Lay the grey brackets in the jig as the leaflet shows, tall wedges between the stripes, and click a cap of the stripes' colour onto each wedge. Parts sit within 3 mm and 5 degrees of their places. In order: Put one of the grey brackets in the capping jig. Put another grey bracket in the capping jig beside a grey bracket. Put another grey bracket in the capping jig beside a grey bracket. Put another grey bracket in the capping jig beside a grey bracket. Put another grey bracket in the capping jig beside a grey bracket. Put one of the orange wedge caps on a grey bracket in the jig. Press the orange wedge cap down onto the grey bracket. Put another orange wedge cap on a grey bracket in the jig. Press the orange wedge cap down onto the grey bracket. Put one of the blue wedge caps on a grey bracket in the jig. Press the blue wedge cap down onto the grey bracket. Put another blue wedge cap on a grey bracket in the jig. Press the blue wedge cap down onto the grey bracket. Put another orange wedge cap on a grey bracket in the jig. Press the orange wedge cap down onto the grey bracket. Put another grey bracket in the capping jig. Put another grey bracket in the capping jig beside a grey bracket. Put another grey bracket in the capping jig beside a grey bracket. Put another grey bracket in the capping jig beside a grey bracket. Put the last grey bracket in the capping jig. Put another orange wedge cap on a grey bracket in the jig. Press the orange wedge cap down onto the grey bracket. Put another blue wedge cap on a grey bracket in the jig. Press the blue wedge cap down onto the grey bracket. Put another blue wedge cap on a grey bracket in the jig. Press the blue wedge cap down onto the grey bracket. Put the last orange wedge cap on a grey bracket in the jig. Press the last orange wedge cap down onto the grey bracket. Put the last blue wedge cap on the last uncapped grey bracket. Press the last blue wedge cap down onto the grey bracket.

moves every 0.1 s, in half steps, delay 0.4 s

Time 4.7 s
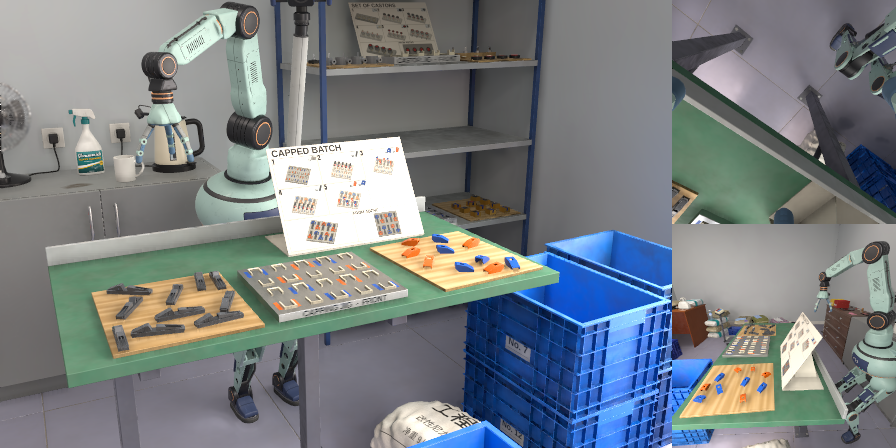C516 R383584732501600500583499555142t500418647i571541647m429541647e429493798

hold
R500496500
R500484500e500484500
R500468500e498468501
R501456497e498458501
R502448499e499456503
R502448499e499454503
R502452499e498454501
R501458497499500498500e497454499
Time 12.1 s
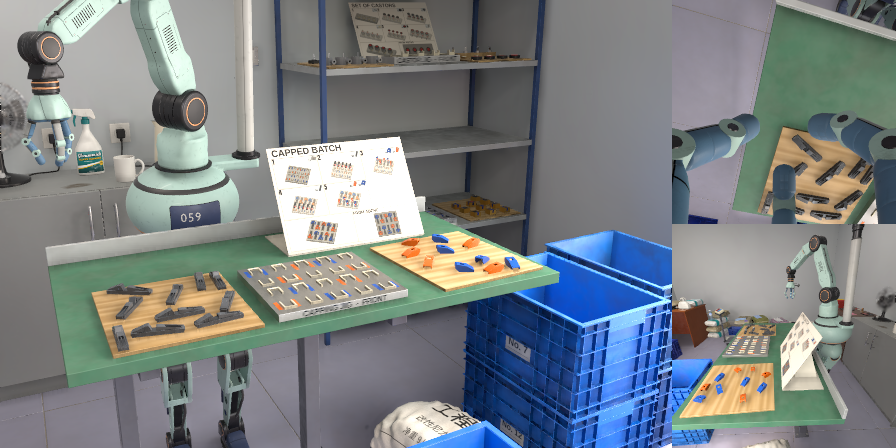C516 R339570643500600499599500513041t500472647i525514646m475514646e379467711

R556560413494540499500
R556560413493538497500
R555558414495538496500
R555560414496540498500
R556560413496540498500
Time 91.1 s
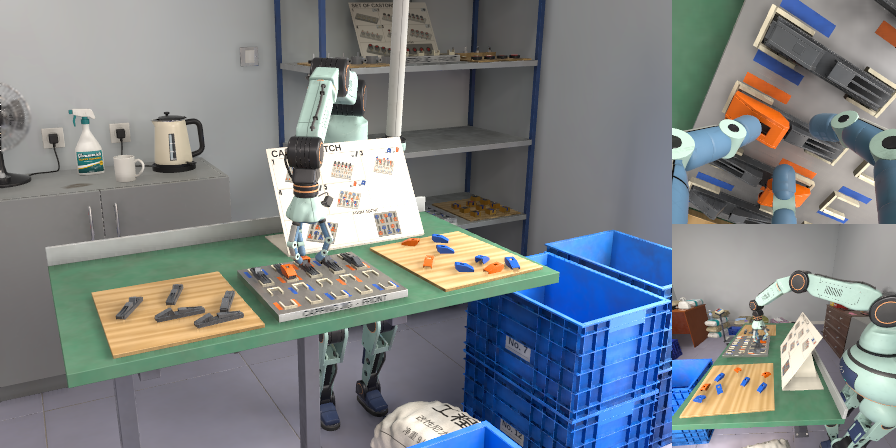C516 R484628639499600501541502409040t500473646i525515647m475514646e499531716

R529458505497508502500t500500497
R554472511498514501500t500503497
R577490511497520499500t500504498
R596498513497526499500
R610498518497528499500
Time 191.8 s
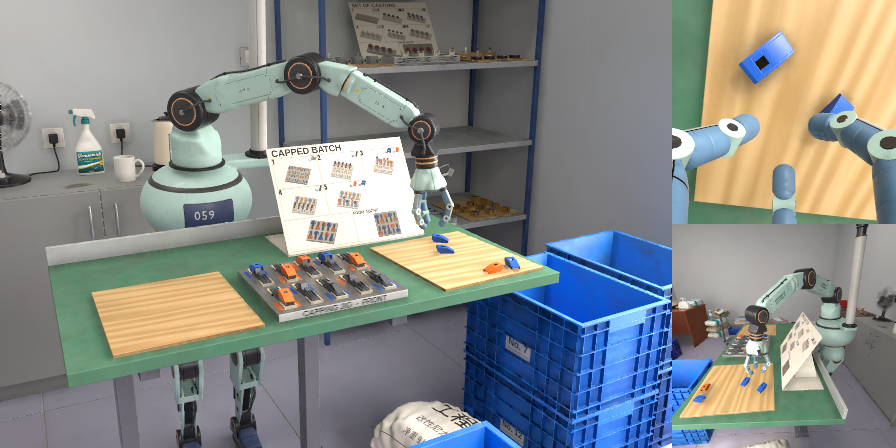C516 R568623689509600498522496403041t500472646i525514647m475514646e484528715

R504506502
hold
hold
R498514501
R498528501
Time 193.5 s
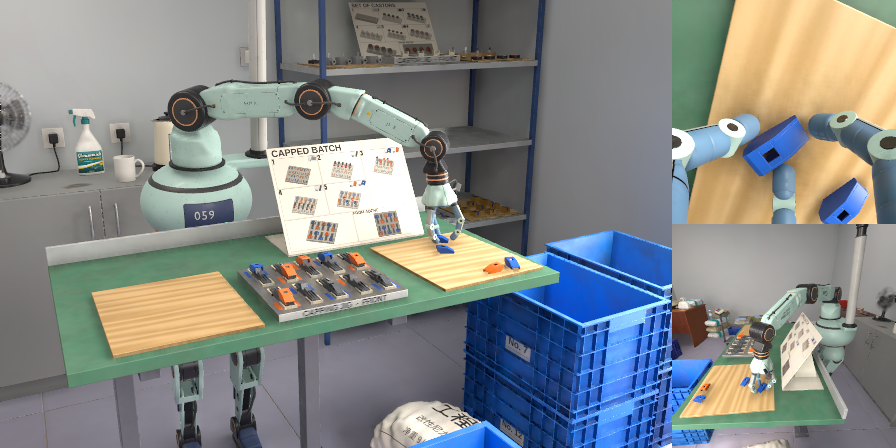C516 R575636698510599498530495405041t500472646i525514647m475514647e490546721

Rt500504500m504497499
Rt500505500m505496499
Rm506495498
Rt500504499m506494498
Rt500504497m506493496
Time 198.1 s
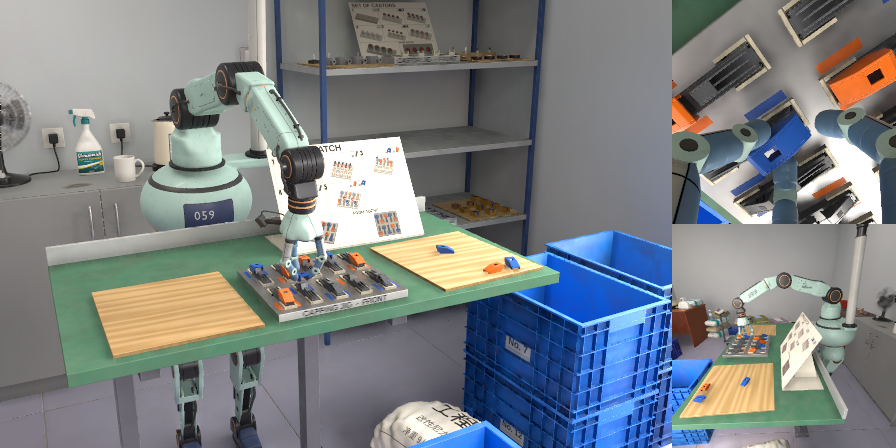C516 R482628608496599511563494577032t500480647i529517647m485510647e445530670

hold
R500502500
hold
Rt500489500i495498500m491505500
Rt500487499m492504499
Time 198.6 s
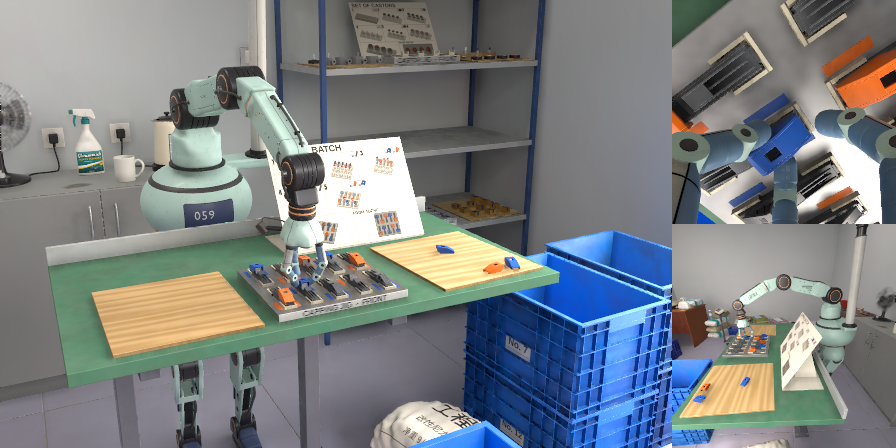C516 R482631608496599511563494577032t500481647i529517647m484510646e445532669

Rt500489498i496498500m493504499
Rt500494500m493504500
Rt500500501m497501501
Rt500503501
hold
Rm501499500
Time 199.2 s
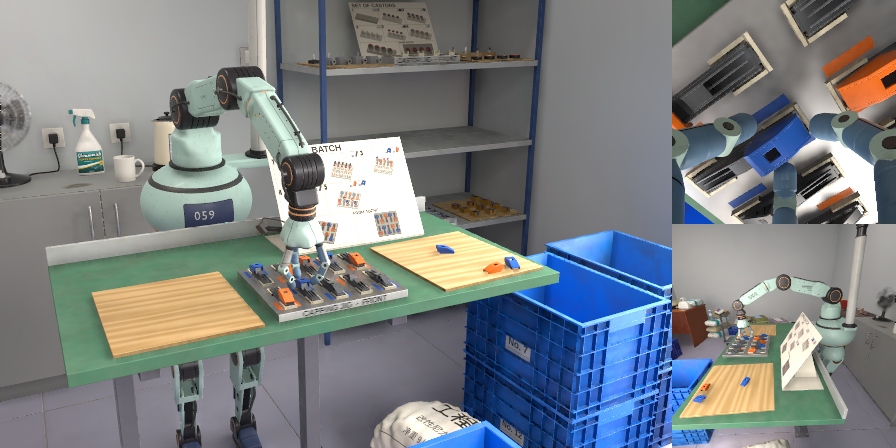C516 R482631608496599511563494577042t500469645i525515647m477514645e445533669

hold
hold
R500492500
R502482499
R507480484493496497500
R513482468484492493500
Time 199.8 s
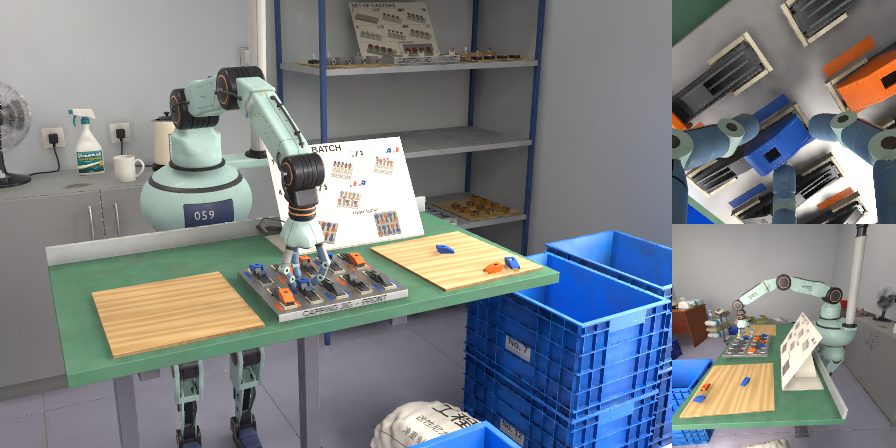C516 R482631608496599511563494577042t500471646i525514647m475515646e445533669

R513490468484492493500
R510498478488494496500
R504508488
R502514496497498499500
R500520500
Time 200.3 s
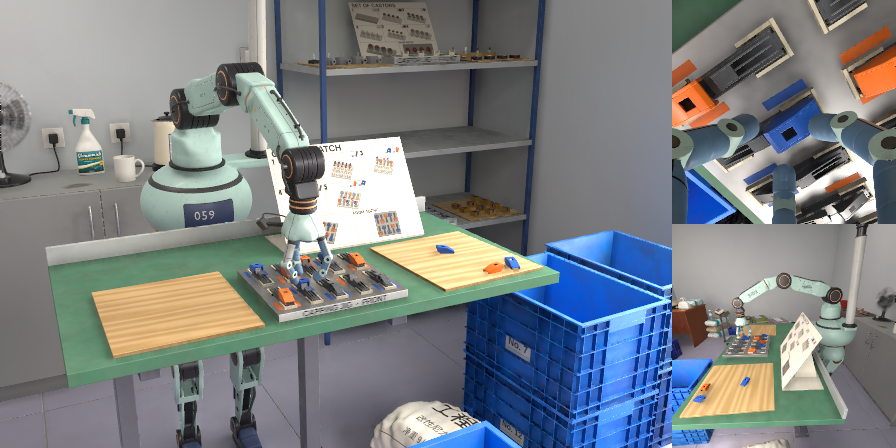C516 R484627603498600504561498580041t500471646i525514647m475514646e445530670

R500528500i499499500
R499528498i500499502
R501526497i499499503
Ri496497502
Ri494496502
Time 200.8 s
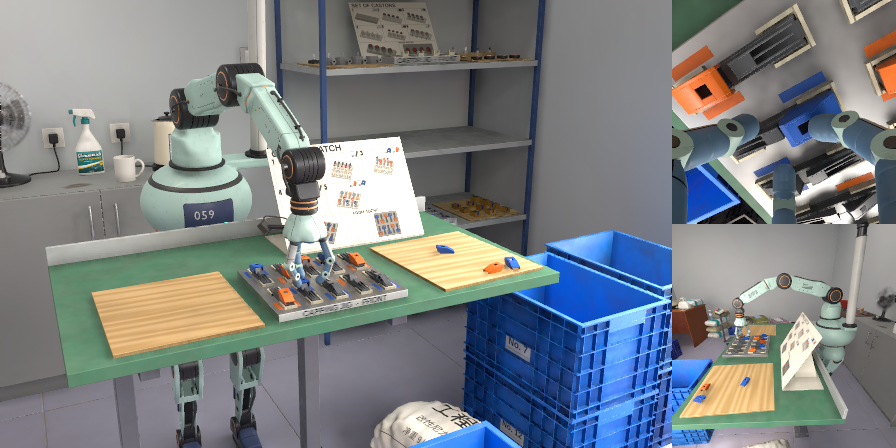C516 R485628601500600500558500581041t500471646i524514645m475514646e445531670

R501520494i493495502
R502502496499500498500i493495502
R504484500
R511470507i497498502
R523460518i504502501
R543472535498498497500i506504500
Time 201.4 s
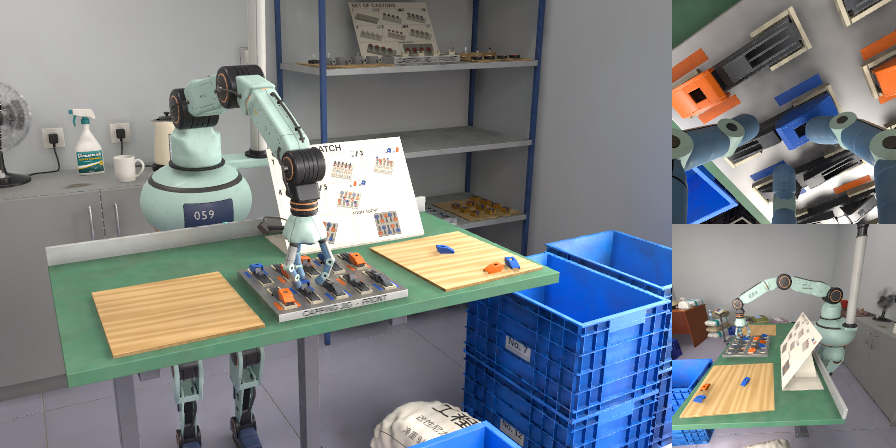C516 R485629602499600501558500581040t500471646i522513644m475514646e446532670

R562488551i506504499
R578496564500498496500
R590500573499498494500
R593500577497498492500
R593500577499498494500
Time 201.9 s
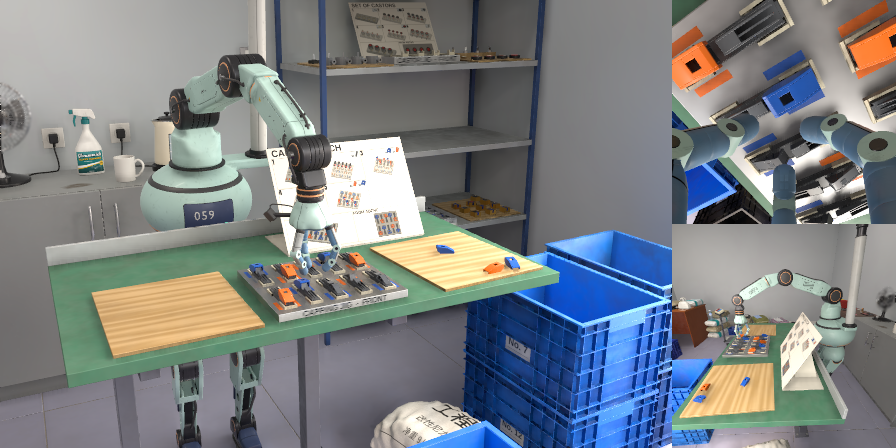C516 R490622606501600500558499582038t500471646i521511647m475514646e447525673

R593500577500498493500
R594500576500498493500
R593500577497498492500
R593500577497498492500
R594500578499498494500
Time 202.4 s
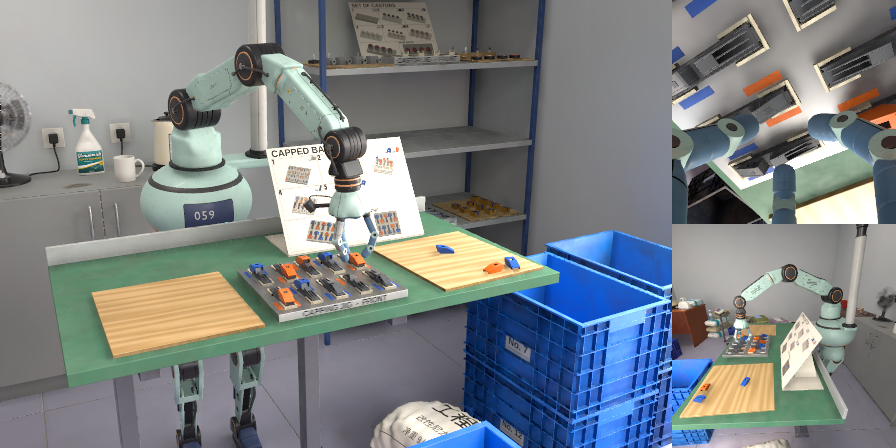C516 R513621625505600498556498583041t500471646i524514646m475514646e458520683

R593502577499498494500
R594502576497496492500
R594500576499496491500
R594506578500498493500
R590512573499498494500
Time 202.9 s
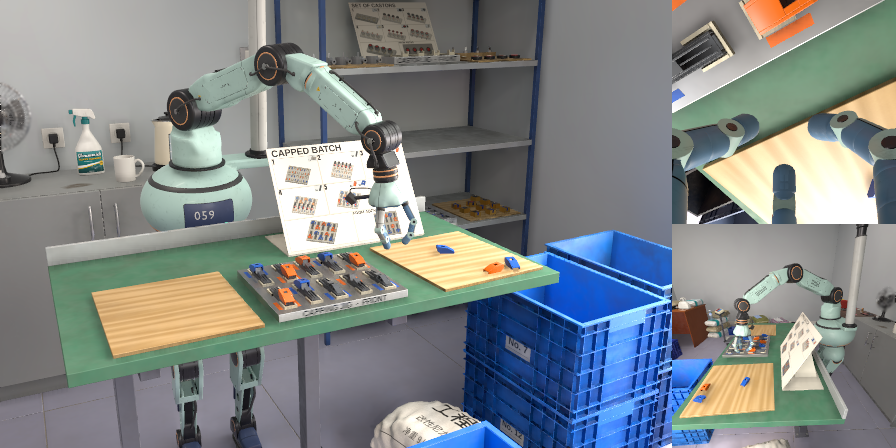C516 R539621646511599497555496584041t500471646i525514646m475514646e469521694

R581522565499498494500
R565528551499498494500
R543530535
R524528520500500496500
R513518509
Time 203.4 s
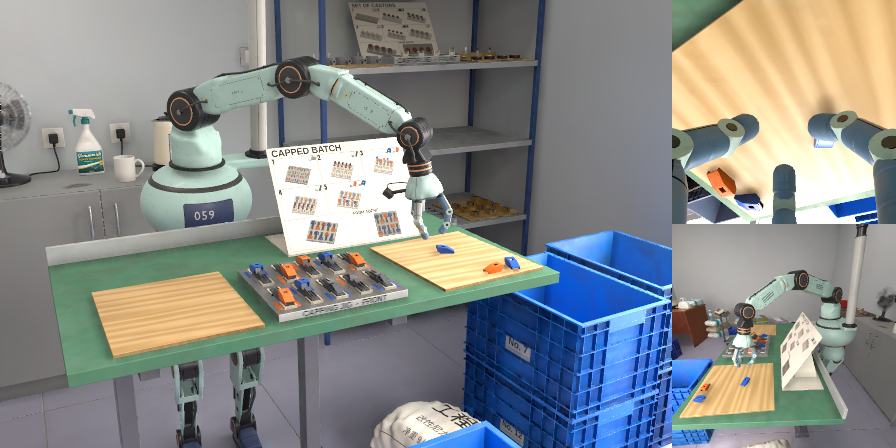C516 R564623667517598496552495585041t500471646i525514646m475514646e481531705

hold
hold
hold
R498514501500498500500
R498528501
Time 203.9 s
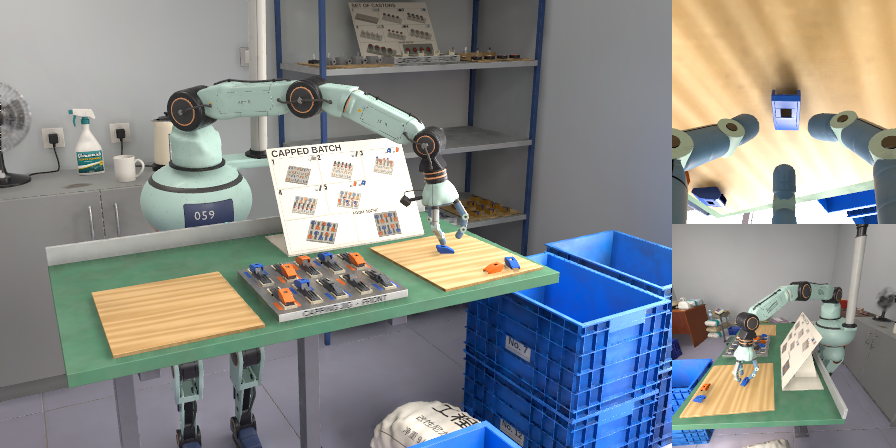C516 R575629675520598495552494585041t500471646i525514646m475514646e486543711

R500530500
R500522500
R500512500
R500508500
hold
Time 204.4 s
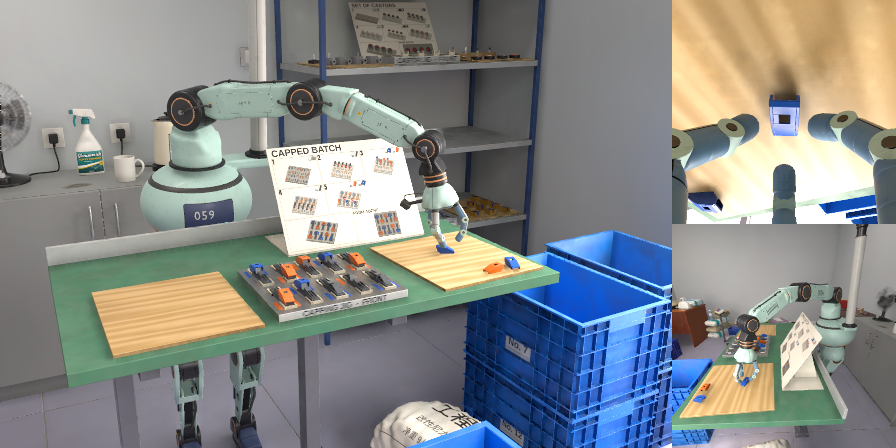C516 R575632675520598495551494586041t500471646i525514646m475514646e486545710

hold
hold
Rt500510500i492496500m495503500
hold
Rm496502500
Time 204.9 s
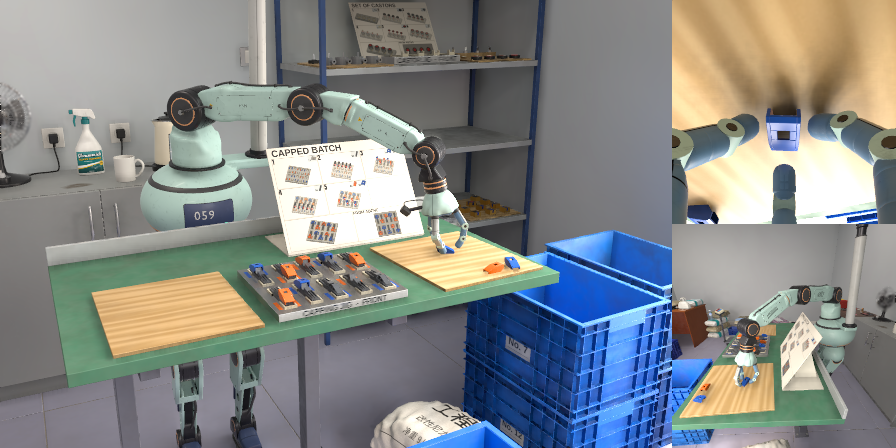C516 R575636675520598495551494586041t500471646i525514646m475514646e486548710

hold
Rt500502500i497498500
Rt500502501i496496500
Rt500503500i495495499
Ri494493498
Rt500504499i495493497
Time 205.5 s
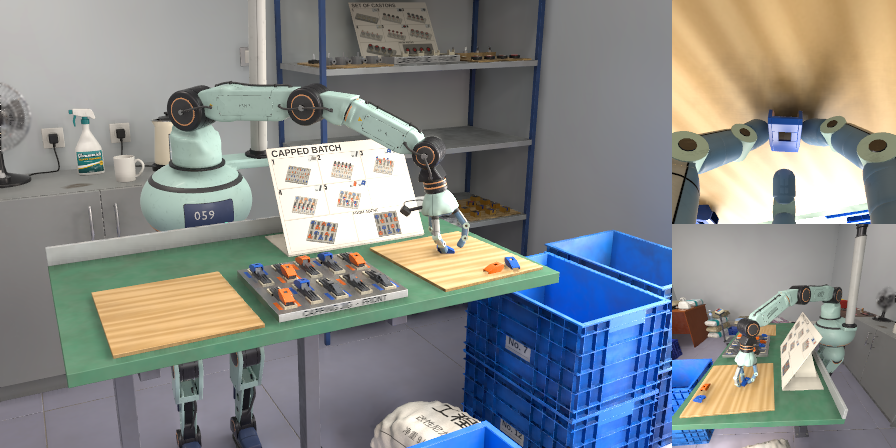C516 R575636675520598495551494586034t500480646i518511647m471517646e486548710

Rt500504498i495492496
hold
hold
R500484500
R499466498
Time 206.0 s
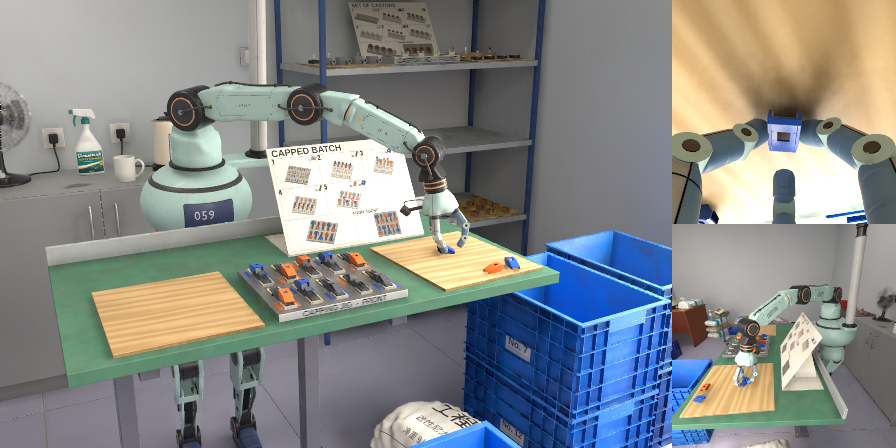C516 R575636675520598495551494586032t500480648i516510648m471517646e486548710

R491456489500504500500
R479458478500510500500
R460460459501516502500
R445462442502524503500
R430472426502530503500
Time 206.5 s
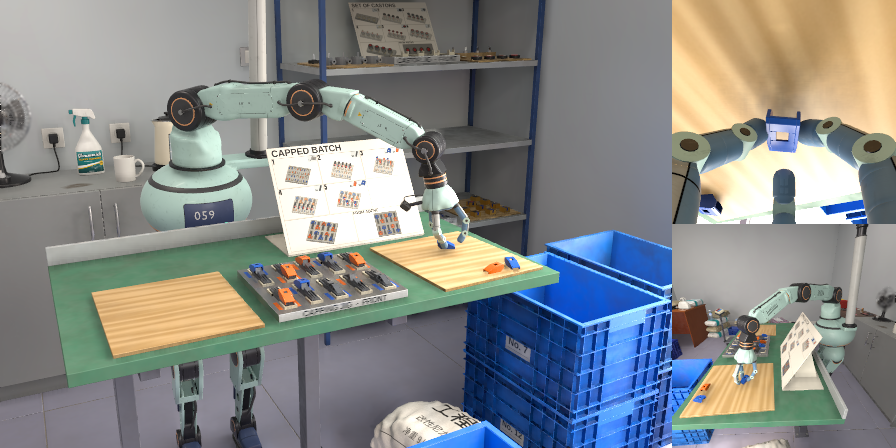C516 R575631675520598495551494586032t500480647i516509647m471517646e486545710

R419484416502534503500
R415492414501534502500
R414496412499536503500
R413500410499536503500
R416500411501536502500
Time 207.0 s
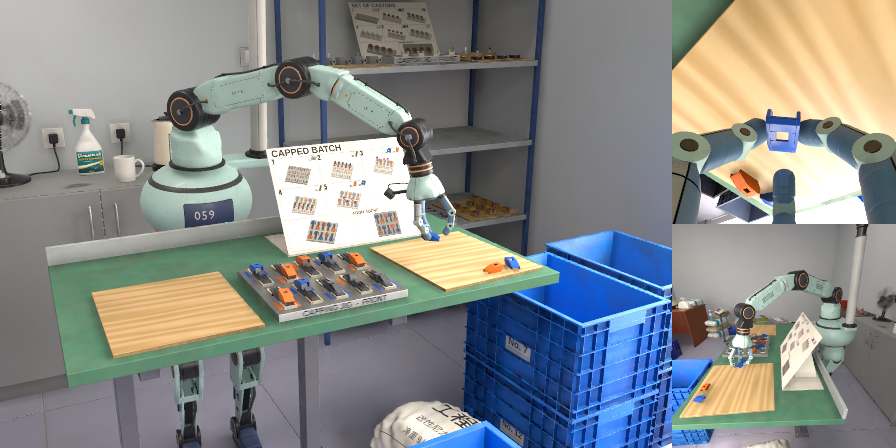C516 R560622660518598492568494573032t500480647i516509647m471517646e480530704

R415500409501536502500
R417500413498536501500
R417500413498536501500
R415500414498536501500
R413500410497536499500
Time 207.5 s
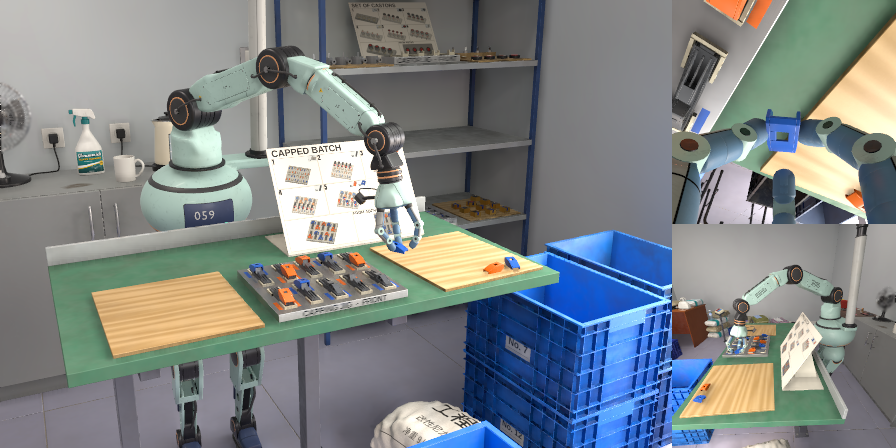C516 R537621636513598488589494546032t500480647i516509647m471517646e469522693

R418500414497534499500
R427500425497532499500
R443502439497526499500
R460512459497516499500
R475522475498510501500
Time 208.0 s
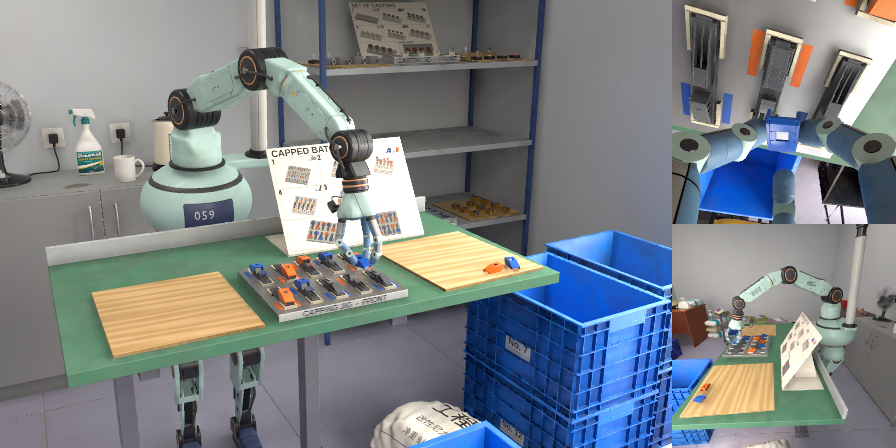C516 R514621611508598483599494514032t500480647i516509647m471517646e458522682

R491520489
R498512497
R500504500
hold
hold
